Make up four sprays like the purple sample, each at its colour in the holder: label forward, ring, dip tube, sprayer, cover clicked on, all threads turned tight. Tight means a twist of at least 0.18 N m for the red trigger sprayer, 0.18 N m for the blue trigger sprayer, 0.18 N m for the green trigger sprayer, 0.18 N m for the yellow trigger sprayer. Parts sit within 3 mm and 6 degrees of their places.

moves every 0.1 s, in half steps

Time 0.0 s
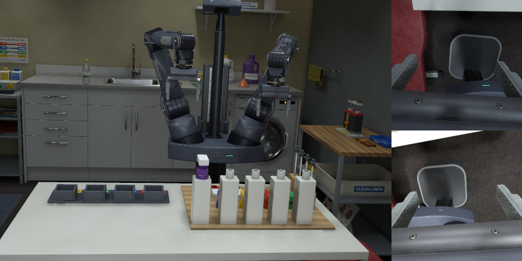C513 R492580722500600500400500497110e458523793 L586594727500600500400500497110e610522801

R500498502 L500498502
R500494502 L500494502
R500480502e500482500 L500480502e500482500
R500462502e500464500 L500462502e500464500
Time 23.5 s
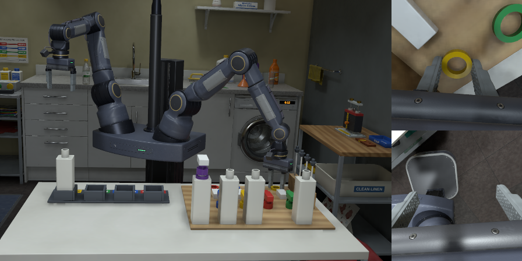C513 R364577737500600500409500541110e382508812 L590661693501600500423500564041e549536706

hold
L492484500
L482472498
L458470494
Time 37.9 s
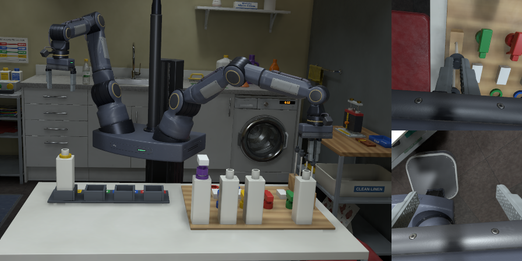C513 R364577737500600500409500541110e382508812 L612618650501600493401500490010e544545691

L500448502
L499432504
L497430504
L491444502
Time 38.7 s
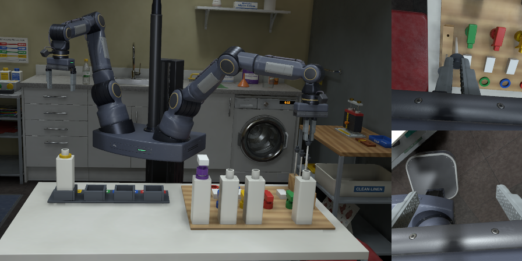C513 R364577737500600500409500541110e382508812 L604599650501600493401500489010e536534694

L385478503
L377480503
L371480502
L371480504
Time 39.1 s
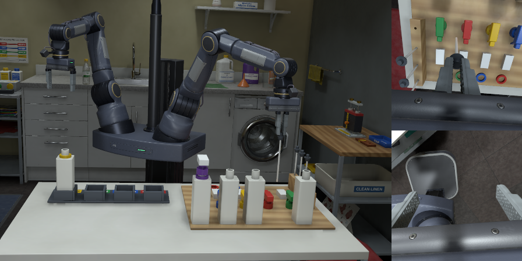C513 R364577737500600500409500541110e382508812 L577595650501600493401501489010e520517705

L367480501
L371480502500500502500
L369480502
L369480502
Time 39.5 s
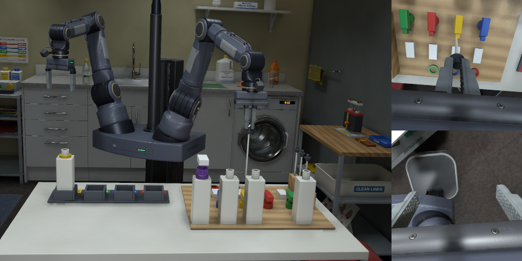C513 R364577737500600500409500541110e382508812 L553591650501600492401500489010e516508721

L369482502500500502500
L371482500499500504500
L369482502
L369482502500500502500
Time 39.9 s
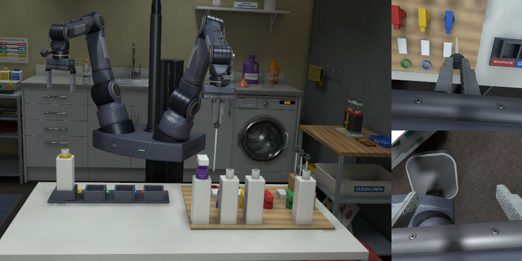C513 R364577737500600500409500541110e382508812 L524587650500600492401499490010e518506730

L371480500
L373480501500500502500
L371482502
L369482502497500504500
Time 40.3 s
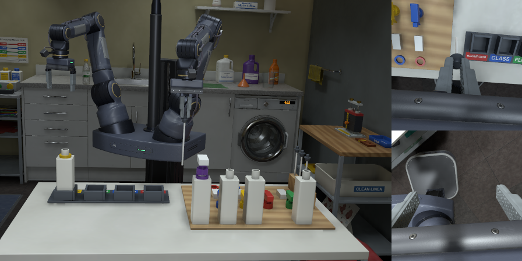C513 R364577737500600500409500541110e382508812 L492583650499600492401499490010e514506728

L369482502
L371482502e444498474
L371482502e434498474
L373482501
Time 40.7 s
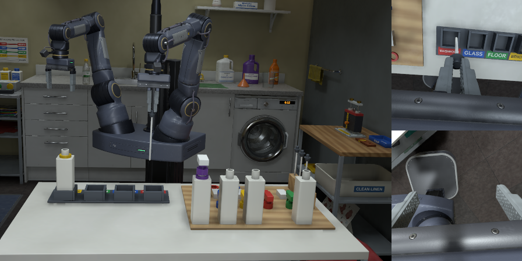C513 R364577737500600500409500541110e382508812 L467580650499600491401498490010e503506722

L371482502500500502500
L371482502
L373480503498500502500
L373480503
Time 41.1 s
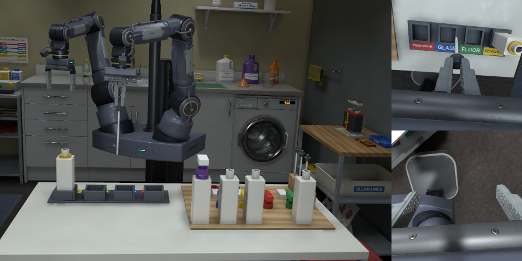C513 R364577737500600500409500541110e382508812 L435576650498599490401497489010e485508716

L373482501
L375484501
L384484501
L400486502
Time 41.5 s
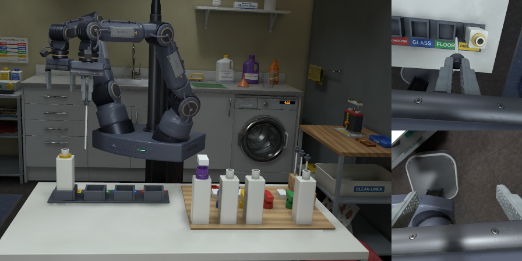C513 R364577737500600500409500541110e382508813 L407572650498599490401497490010e465515710

L422488500
L445490501
L467494501
L485496501
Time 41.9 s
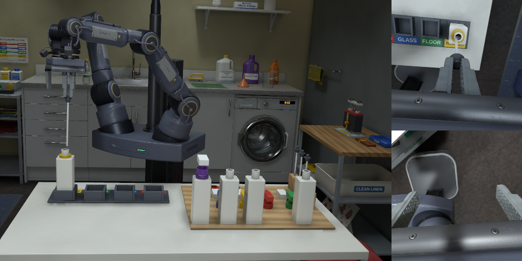C513 R364577737500600500409500541110e382508813 L394570650498599490401497490010e453523707

hold
hold
hold
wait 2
L504498501
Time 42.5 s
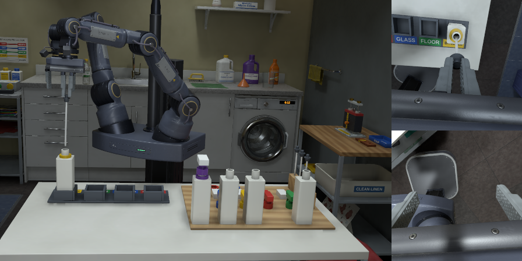C513 R364577737500600500409500541110e382508813 L393570650498599490401497490010e453524707

L506498499
hold
L504500501
hold
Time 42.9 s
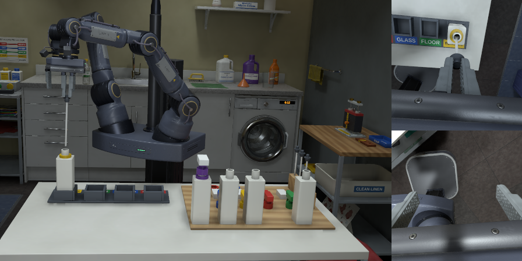C513 R364577737500600500409500541110e382508813 L393570649498599490401497490010e453524707

L504498503
L504502503
L502512502500500502500
L502524502
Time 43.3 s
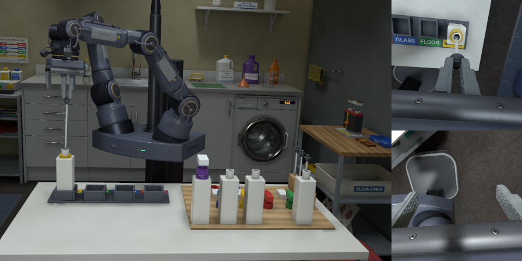C513 R364577737500600500409500541110e382508813 L393572649497599490401496490010e454523707

L500532502
L498542500502500500500
L497554495505500497500
L497564493505500495500
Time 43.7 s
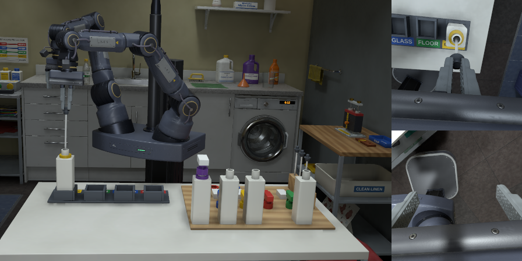C513 R364577737500600500409500541110e382508813 L392583649499600492401498489010e453524706

L495566495503500496500
L496566499503500496500
L500568500
L502570500
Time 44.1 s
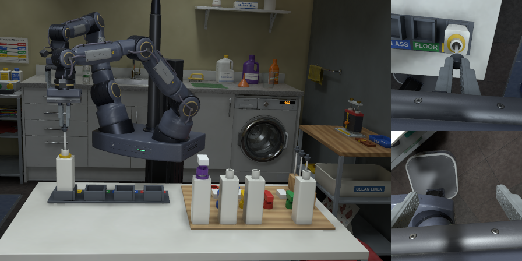C513 R364577737500600500409500541110e382508813 L391598648501600493401500489010e449528704

L504572501
L504564503
L502548502
L502532502
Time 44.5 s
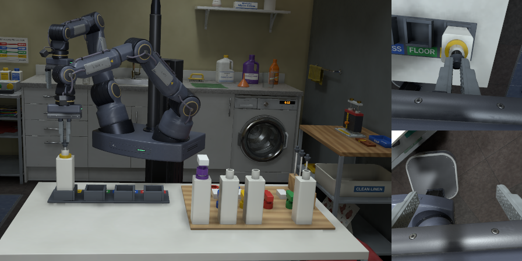C513 R364577737500600500409500541110e382508813 L391611648501600493401500489010e448531702

L502526500
L502520500
L502512500
L504506501
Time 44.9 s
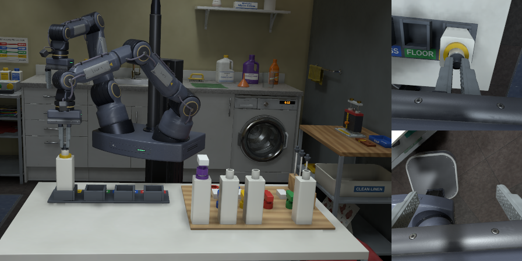C513 R364577737500600500409500541110e382508813 L391615648501600493401500489010e447532701

hold
hold
L502498502
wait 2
L502498500500500500518
hold
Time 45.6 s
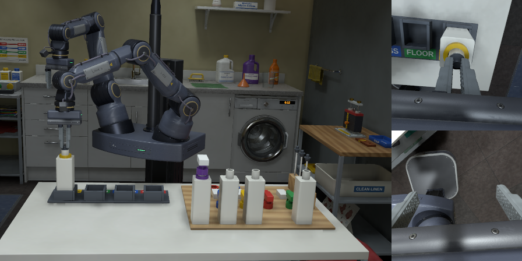C513 R364577737500600500409500541110e382508813 L391615648501600493401500489011e447532701

hold
hold
hold
hold
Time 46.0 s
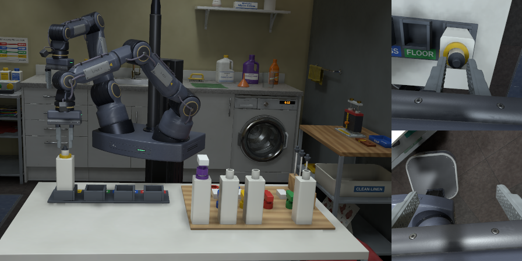C513 R364577737500600500409500541110e382508813 L391615648501600493401500489028e447532701

hold
hold
hold
hold
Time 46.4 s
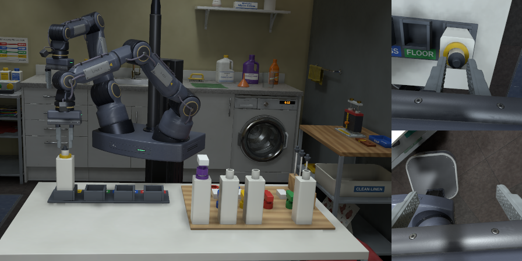C513 R364577737500600500409500541110e382508813 L391615648501600493401500489028e447532701

L505480503500500502516
L511462504
L534464503
L563478501
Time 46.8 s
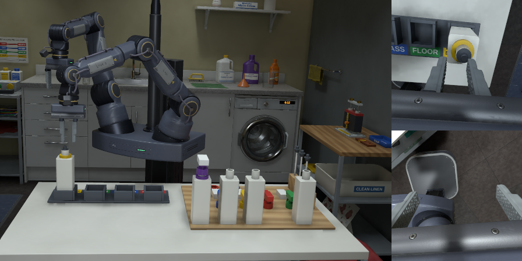C513 R364577737500600500409500541110e382508813 L394610648500600493401500489028e450528703

L595494497
L617508495
L626518495
L629522496502500498500
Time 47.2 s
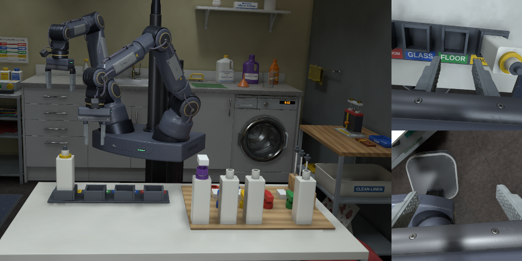C513 R364577737500600500409500541110e382508813 L417611647500600493401499489044e465519704

L632526494e565476501
L632528494502500500500e563482501
L627528497504500501500
L627530497
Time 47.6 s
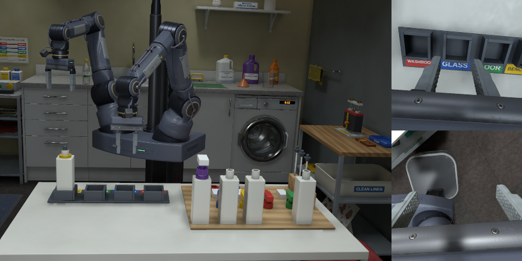C513 R364577737500600500409500541110e382508813 L449618646500600496401499490044e480514704

L629532496502500498500
L627534495
L627532495502500500500
L627530497504500501500
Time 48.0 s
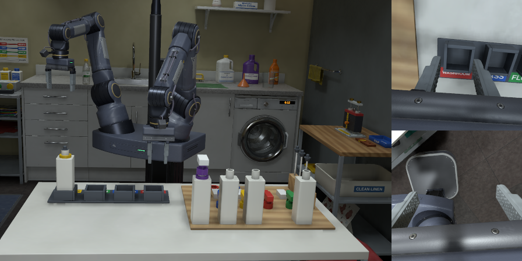C513 R364577737500600500409500541110e382508813 L477626645500600497401499490044e493514702

L631530498
L629530496502500498500
L626530495
L628530493
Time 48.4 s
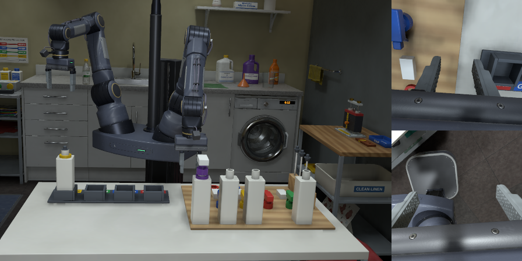C513 R364577737500600500409500541110e382508813 L502632644500600499401500490044e504517699

L627528495
L629530496502500500500
L626530495
L621530496
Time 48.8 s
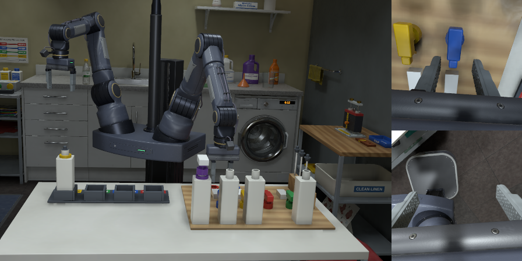C513 R364577737500600500409500541110e382508812 L530639642499600500401499490044e515523694

L607526497
L590520498
L567514500
L543508499
